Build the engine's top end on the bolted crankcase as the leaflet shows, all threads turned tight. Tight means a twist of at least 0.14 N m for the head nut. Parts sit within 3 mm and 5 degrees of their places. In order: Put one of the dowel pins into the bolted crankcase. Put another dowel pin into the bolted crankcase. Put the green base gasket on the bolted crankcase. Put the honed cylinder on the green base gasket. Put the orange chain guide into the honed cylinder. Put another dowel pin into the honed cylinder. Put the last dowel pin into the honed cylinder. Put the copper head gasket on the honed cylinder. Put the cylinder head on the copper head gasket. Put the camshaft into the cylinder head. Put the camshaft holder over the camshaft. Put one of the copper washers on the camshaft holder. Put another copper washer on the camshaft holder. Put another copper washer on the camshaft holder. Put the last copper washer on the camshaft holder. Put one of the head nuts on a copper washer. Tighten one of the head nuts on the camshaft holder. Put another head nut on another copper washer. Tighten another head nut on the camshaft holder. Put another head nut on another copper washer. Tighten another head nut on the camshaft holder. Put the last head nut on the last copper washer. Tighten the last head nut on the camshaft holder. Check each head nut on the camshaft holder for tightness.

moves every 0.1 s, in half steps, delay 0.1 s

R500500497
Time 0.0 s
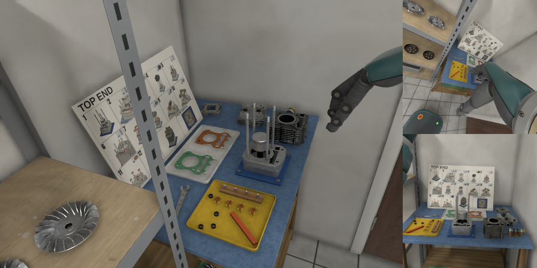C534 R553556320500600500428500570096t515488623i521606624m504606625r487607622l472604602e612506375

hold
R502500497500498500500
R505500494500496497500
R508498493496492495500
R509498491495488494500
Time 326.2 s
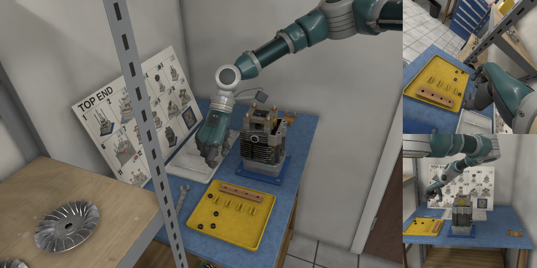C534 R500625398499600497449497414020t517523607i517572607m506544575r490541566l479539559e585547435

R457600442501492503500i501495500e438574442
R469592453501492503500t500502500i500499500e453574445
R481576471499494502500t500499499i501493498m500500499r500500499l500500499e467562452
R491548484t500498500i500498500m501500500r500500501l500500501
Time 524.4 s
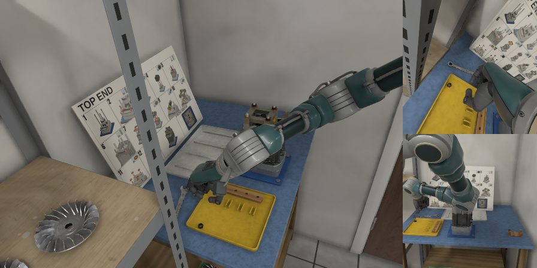C534 R489644378496600503412495547006t517532606i518562608m506543575r490540566l478539559e583596414

R490542486e496510481
R498520496
R501506498499500502500
hold
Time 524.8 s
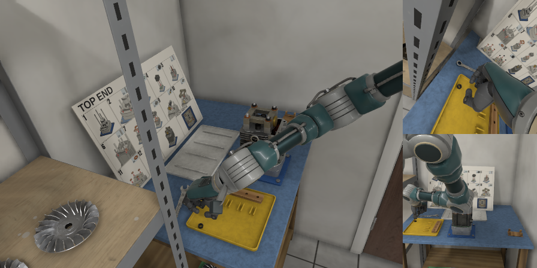C534 R486652376496600503411495545006t517532606i518562608m506543575r490540566l478539559e581599409

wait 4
R500500500
hold
hold
R501498498
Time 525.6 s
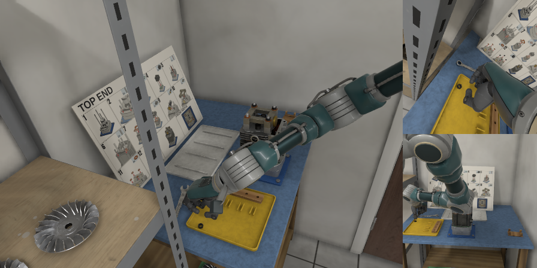C534 R486652376495600502411495545006t517532606i518562608m506543575r490540566l478539559e581599410

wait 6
R497512486500496500500
R491524477500492500500
R491524477500492500500
R494516484502494501500
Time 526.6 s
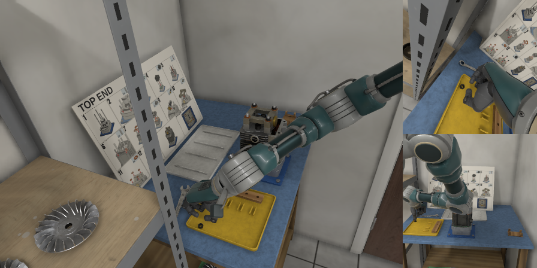C534 R486654375496600502410495544006t517532606i518562608m506543575r490540566l478539559e580599408

R498510489
R501510496
R501514498
R501516498
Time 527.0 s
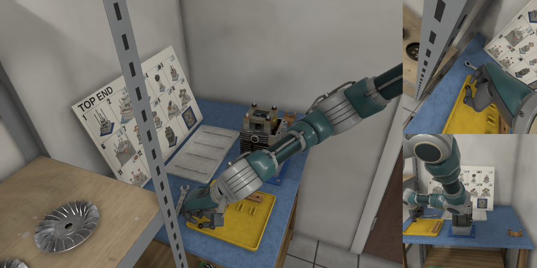C534 R484657372495600502409495540006t517532606i518562608m506543575r490540566l478539559e580600406

hold
hold
hold
R501502498
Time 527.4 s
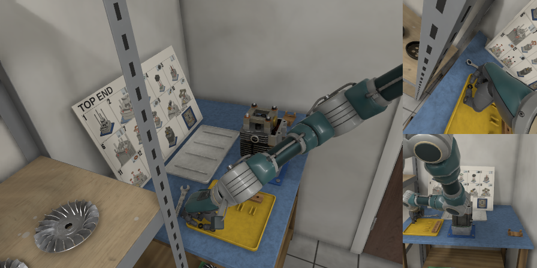C534 R484659372495600502409495540006t517532606i518562608m506543575r490540566l478539559e580601405

hold
R501502498
Rt500499500
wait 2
Rt500504500i500495500
hold
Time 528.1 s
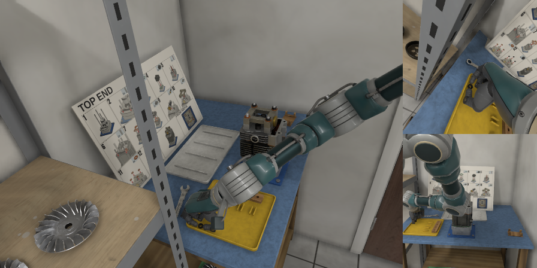C534 R484660372495600502409495540006t517532606i518562608m506543575r490540566l478539559e580601405

Ri500495500
Rt500499500i500499500
Rt501501499i501497498m500500498r500500498l500500499
Rm500500497r500500497l501500497
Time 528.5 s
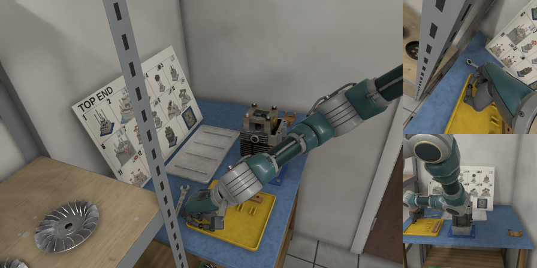C534 R484660372495600502409494540003t517533606i518559608m506543575r490540566l478539559e580601405

R502496497t501503499m500500497r500500497
R502488497t500503499i500497499m500500497r500500497l501501497
R499482497m500500497r500500497
R500482500m500500497l500501498
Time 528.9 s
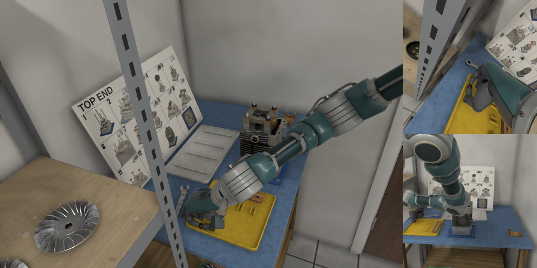C534 R484658372495600502409494540002t518534606i518558608m506543571r490540562l479540556e580601405

R503480502500492500500m500500497r500501498
R508474506500476500500t500503499l500501499
R513466516500458500500e516470563
R522458529498440499500e524452586
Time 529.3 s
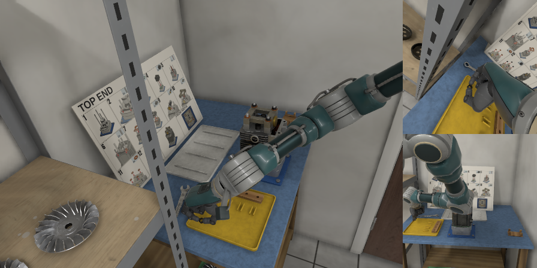C534 R485654373495600502406494533002t518534606i518558608m507543567r490541560l479540554e581599409

R529452536498428499500e531438595
R532452538498424499500i501497499m500501499r500501499
R532454538498426499500
R531454537498430499500
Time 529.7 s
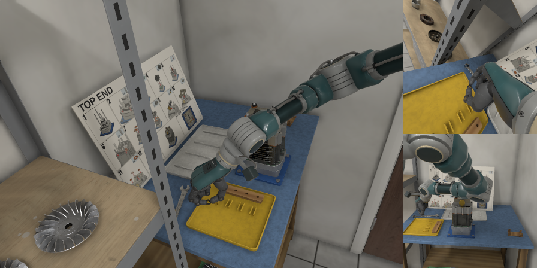C534 R491644381495600500403495478002t518534606i519558608m507544567r490541559l479541554e587587428

R528454538498432499500
R528456538498432499500
R528456538498430499500
R531456537497428498500
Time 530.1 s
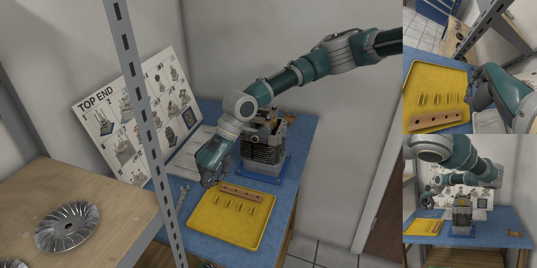C534 R497635390496600498425496434002t518534606i519558608m507544566r490542559l479541554e590573439

R531454540497426498500
R532454538497424498500
R532452538498422499500
R531452540498424499500
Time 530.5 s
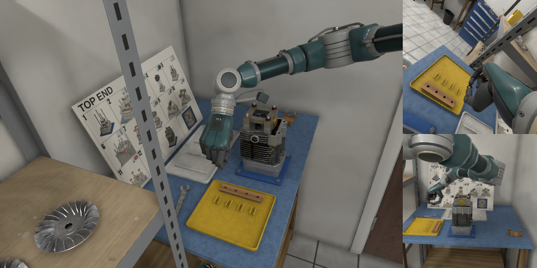C534 R504626398498600495470495405002t518534606i519558608m507544566r490542559l479541554e589570440

R533454541498424499500
R533454541499424497500
R534454539499424497500e456462483
R534454539499424497500e458458484
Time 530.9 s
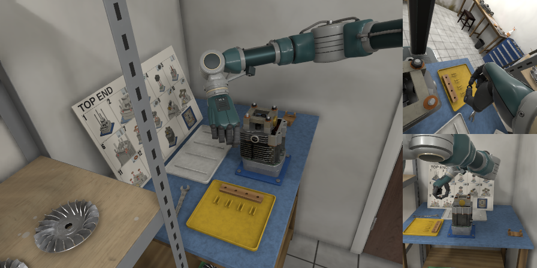C534 R511616408500600495525495403002t518534606i519558608m507544566r490542559l479541554e582565437

R534454539501424498500e464460486
R534454539501424498500e471450490
R532456538501428498500e474436495
R528462533501440498500e479434498
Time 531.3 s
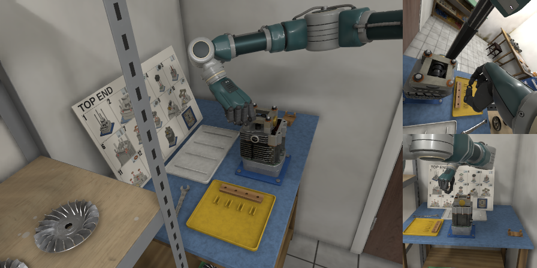C534 R518607417502600496572495431002t518534606i519558608m507544566r490542559l479541554e576556436

R522472524501454498500e487452498
R514484514502472497500e489474495
R507492504501488498500e493486496
R501496498501496498500e494496494
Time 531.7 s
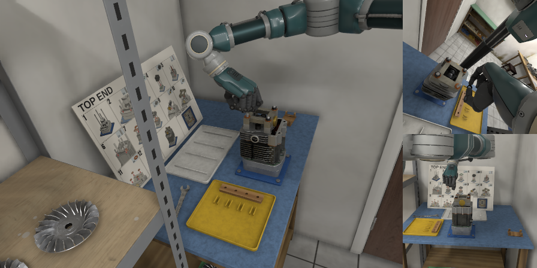C534 R521603422504600497589495454002t518534606i519558608m507544566r490542559l479541554e575545436

hold
hold
R502500497
hold
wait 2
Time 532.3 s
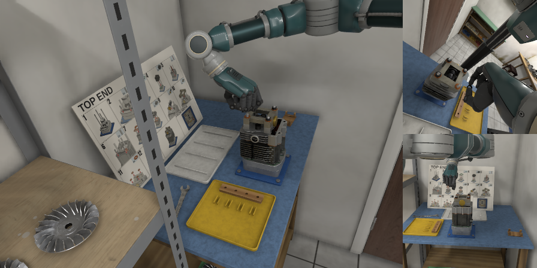C534 R521602422505600498589495455002t518534606i519558608m507544566r490542559l479541554e574545436

Rt501504498i500497499
R503498495
hold
hold
hold
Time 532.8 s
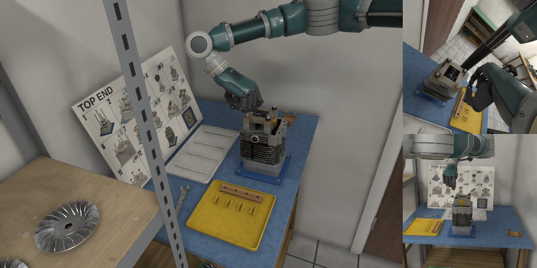C534 R522602422505600498589495455002t518534606i518558609m507544566r490542559l479541554e574545436

hold
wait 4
R507504512e502492501
R512510525e508488506
R513508523e504492505
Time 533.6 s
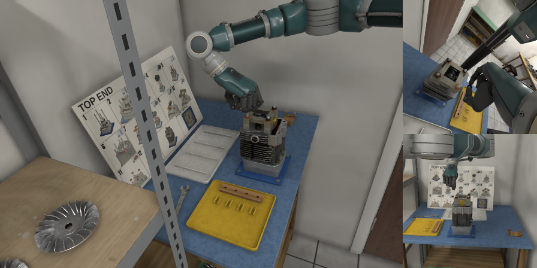C534 R522602422505600498589495455002t518534606i518558609m507544566r490542559l479541554e575544436

R510504514
R504504505
R503508499
R502508497
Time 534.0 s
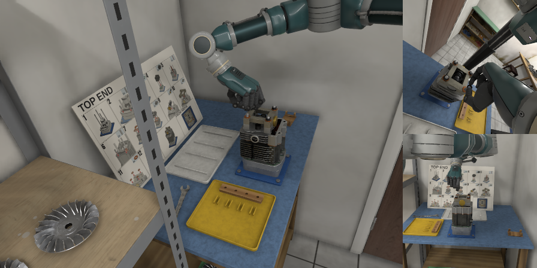C534 R524604427505600498589495455002t518534606i518558609m507544566r490542559l479541554e576543437

R502508497
R502508497
R501508496
R501508496
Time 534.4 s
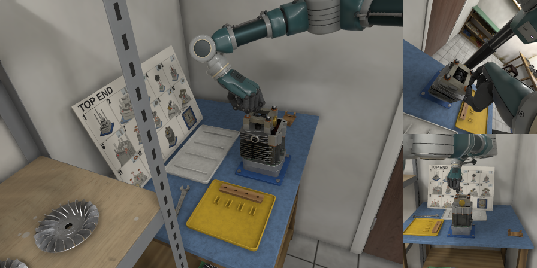C534 R524607427505600498589495455002t518534606i518558609m507544566r490542559l479541554e576544437

R501508496
Rt500503499i501496498
hold
hold
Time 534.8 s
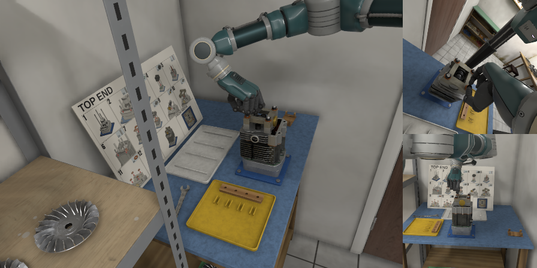C534 R524608427505600498589495455002t518534606i519558608m507544566r490542559l479541554e576545437

R502502497500516500500
R502502497500534500500
R502504497500556500500
R502504497502576501500e541506529
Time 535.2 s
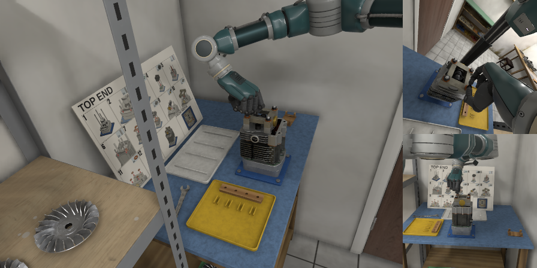C534 R524608427504600497580495441002t518534606i519558608m507544566r490542559l479541554e577545438

R502504497502594501500
R502504497502606501500
R501504498500612500500e596502547
R501504498500612500500
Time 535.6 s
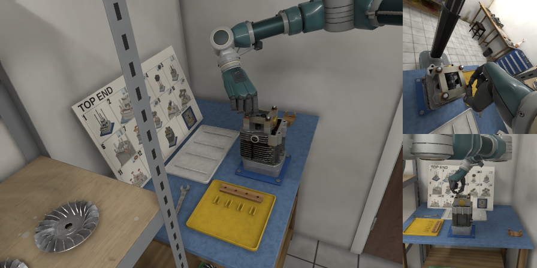C534 R523608427501600496524496403002t518534606i519558608m507544566r490542559l479541554e590547446

R501504498502612501500
R501504498501610503500e605488529
R501504498499602502500
R501504498500592500500e569472512
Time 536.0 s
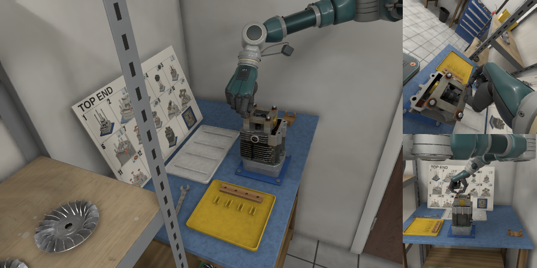C534 R523608427497600496447496416002t518534606i519558608m507544566r490542559l479541554e611544454

R501504498502582501500
R501504498501570503500
R501504498499560502500
R501504498500554500500e510476499
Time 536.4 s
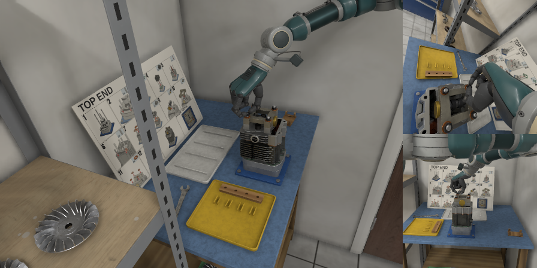C534 R523608427495600498410495457002t518534605i519558608m507544566r490542559l479541554e622539456

R501504498500554500500
R501502498502556501500
R501502498502558501500e496502499
R499502497500560500500
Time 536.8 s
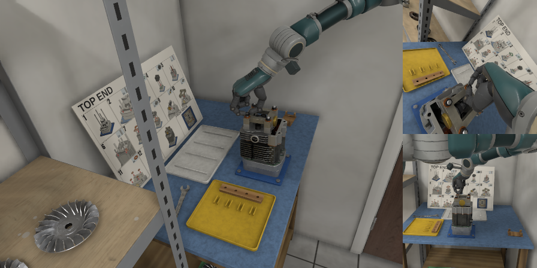C534 R523608427495600500400495495002t518534606i519558608m507544566r490542559l479541554e624535456

R499502497500570500500
R501502498502586501500
R501502498502598501500e432510491
R500502500503606499500
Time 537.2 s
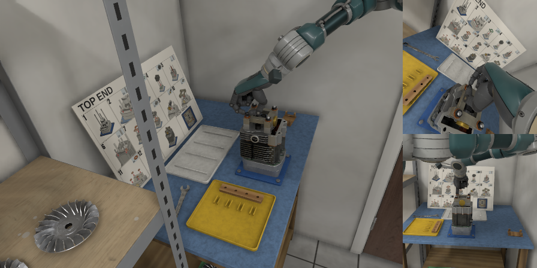C534 R524608427495600502413495548002t518534606i519558608m507544566r490542559l479541554e618538455

R500502500503608499500
R501502498503604499500e400514470
R501502498503590499500
R501502498503566499500
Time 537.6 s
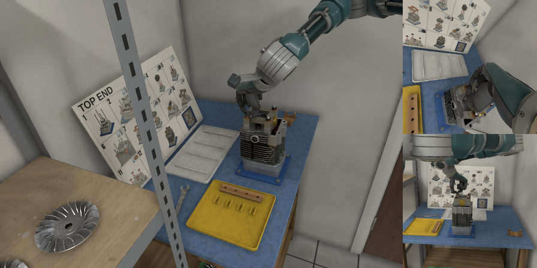C534 R524608427498600504469495595002t518534606i519558608m507544566r490542559l479541554e599540451

R503500499503540499500
R503500499501518498500
hold
R501502498500502500500
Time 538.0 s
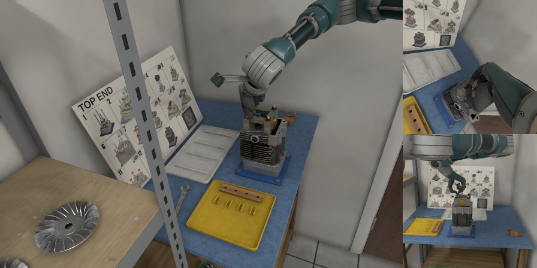C534 R524608427500600505494495600002t518534606i519558608m507544566r490542559l479541554e591542447

hold
hold
R503502499500496500500t500502500i500497499
R504502501500488500500t500501500i500499500
R504502501501472498500t500499500i500501500e523486513
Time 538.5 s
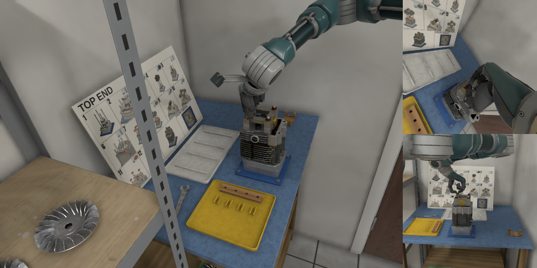C534 R524608427499600505493495600002t518534606i519558608m507544566r490542559l479541554e591542447

R503502502501454498500t500498500i500502500
R502502501500430500500t500497500i500503500
R500500500497410501500i500503500
R500500500497394501500t499498500e605490529
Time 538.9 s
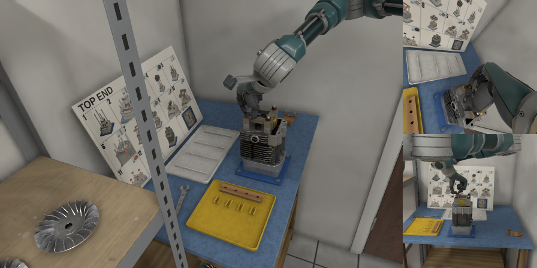C534 R524609428498600505461495592005t518531606i519559608m507544566r490542559l479541554e599540451

R499500497499386502500
R498500496499396502500e585488513
R498500496499412502500t500501500i499502500m500500503r500500502l500500502e556480506
R498498496499420502500t500502500m500499505r500500503
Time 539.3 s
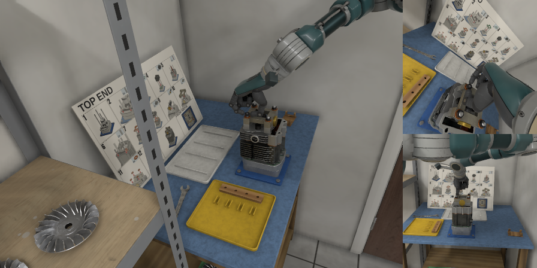C534 R524609428497600502408496539008t517529606i519561608m507544566r490542559l479541554e618537455

R499498497499430502500m500500506r499501503e517476499
R499498497498442503500m500500505r500500502l500500502
R499496497499448502500r500500502
R499498497499450502500e497514501
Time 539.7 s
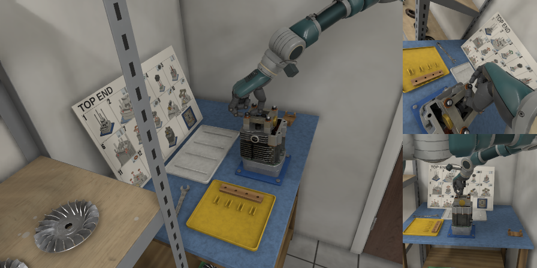C534 R523609428496600500400496493007t517531606i518563608m507544572r490542562l478541556e622532456

R498498496499448502500i500499499r500500502l500499501
R502502497498442499500r500499501
R501500496500438500500r500499501
R500498493499436502500r500499501l501500501
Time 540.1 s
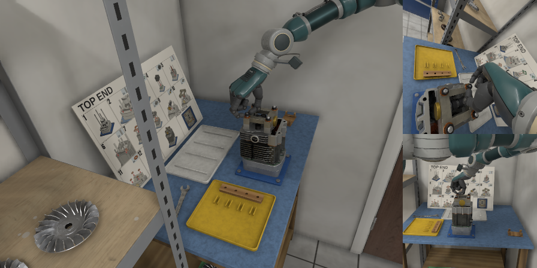C534 R523609428496600498413495452007t517531606i518563608m507544574r490542564l478540558e621536456

R500498493497426501500l501500501
R502500494498404499500r500499501
R500500493500386500500l500499501e394522475
R500500493500380500500
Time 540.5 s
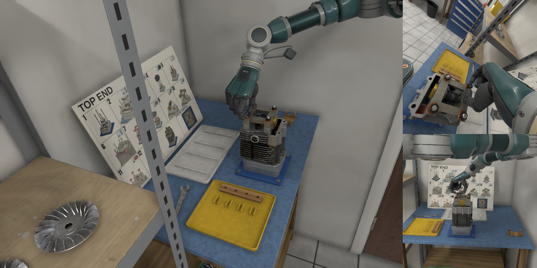C534 R523609427498600495452495412007t517532606i518563608m507544574r490540565l479540559e611543454

R502498494500378500500e380510454
R506500494499378497500
R506498494501384498500e398496444
R505500496501394498500
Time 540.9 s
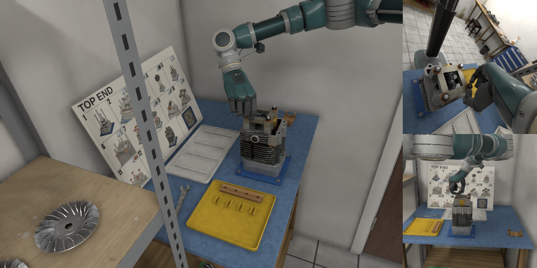C534 R523609426500600494528494404007t517532606i518563608m507544574r490540566l478539560e588545445

R504498498503412499500
R504498498504438498500
R503498499503464499500
R502498501503484499500
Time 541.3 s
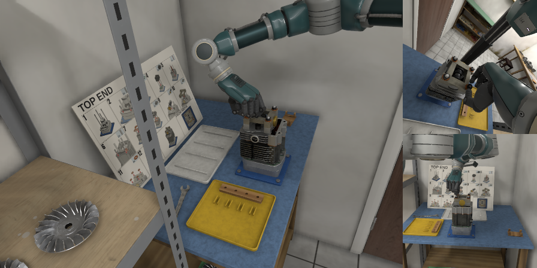C534 R524610426504600496586494449007t517531607i518563608m507544574r490540566l478539560e576544438

hold
hold
R502500497
Rt500505500i500495500
R502500497500502500500
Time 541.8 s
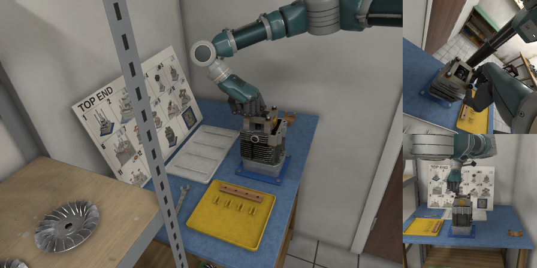C534 R524609426505600497589495455007t517531606i518563608m507544574r490540566l478539560e575544437

R501500498500506500500t500501500
R502500497500510500500t500498499i500495500
R502498497500520500500t501501499i501498499
R501498498502534501500t501505497i501496497m500500497r500500498l500500498e509498508
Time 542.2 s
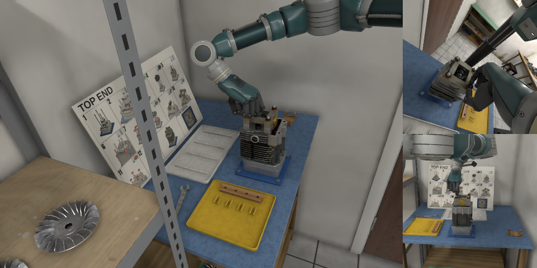C534 R524610426505600497587494451004t517533607i518558608m507544574r490540566l478539560e576544437

R501500498502552501500t501509496i501494496r500500497l501500497
R501500498502574501500m500500497r500500497
R501500498500594500500i501493497m500500497r500500497l501501497e563506539
R500500500500608500500m500500497r500500497
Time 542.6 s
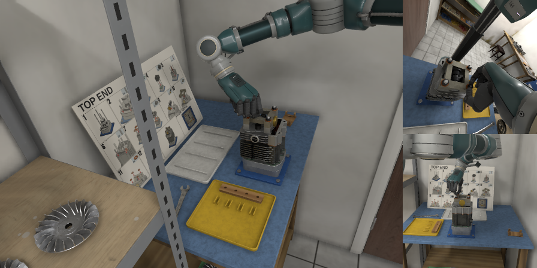C534 R523610426503600496563495423002t517534605i519557607m507544571r490540563l479539557e582545441

R500500500502618501500m500500497r500500497l500500498
R500500500502622501500m500500497r500500497l500500498e618494547
R500498500501618503500
R500500500501612503500t501506498m500500497r500501497l500501498e605480527
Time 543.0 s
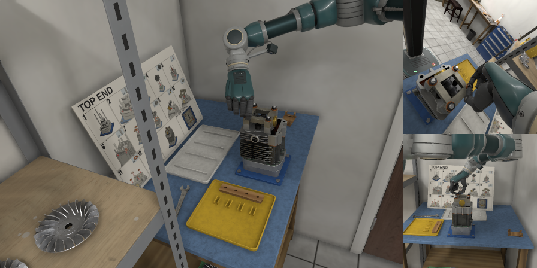C534 R523610427500600496485496401001t517535605i518557607m507544567r490540560l479540554e602544452

R500500500501602503500
R500500500501582503500
R500500500501564503500m500501498r499501499l500501499
R502500501502554501500
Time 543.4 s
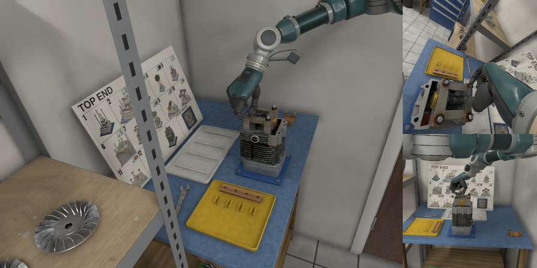C534 R523610427497600497423495436001t517534606i518557607m507544564r491541557l479541552e619540456

R503500499502552501500e508454498
R503500499500552500500t501507497r500502499l500501499e504460498
R501500498500552500500e507490500
R503500499500552500500
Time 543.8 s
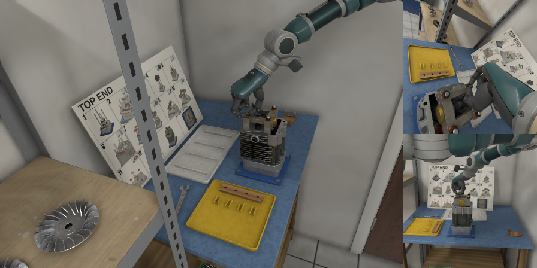C534 R523610428495600499405495471002t518534606i519557607m507545563r490542556l478542551e622532455

R503498499502552501500
R501500498502554501500
R501500498500566500500
R501498498500582500500
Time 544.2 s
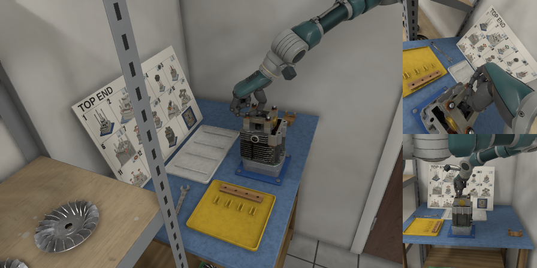C534 R523610428495600500400495509002t518534606i519557607m507545563r490543556l478542551e623535456

R501498498503594499500e438512492
R501498498503606499500
R503498499503614499500e394508475
R501498498503608499500
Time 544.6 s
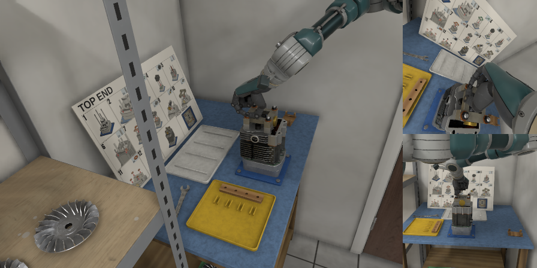C534 R524610428496600503427495569002t518534606i519557607m507545563r490543556l478542551e610538454

R502498497503592499500e413508468
R504498498501568498500
R503498499501542498500
R501498498500520500500
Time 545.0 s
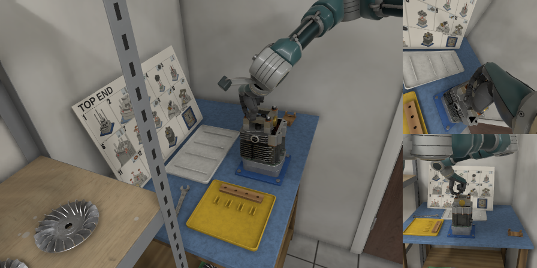C534 R524610428499600505485495599002t518534607i519556607m507545563r490543556l478542551e593541448

hold
hold
R501498498499496497500t501505498i501496498
R500500500499488497500t500501499i500499499
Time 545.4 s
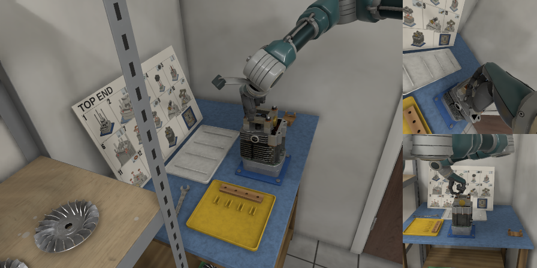C534 R524610428499600506494494600002t518533607i519556607m507545563r490543556l478542551e591541447

R500500500498472499500t500499500i500501500
R502498501498452499500t500498500i500501500
R500500500498428499500t500498500i500502500e564486526
R500500500498408499500t500497500i500503499
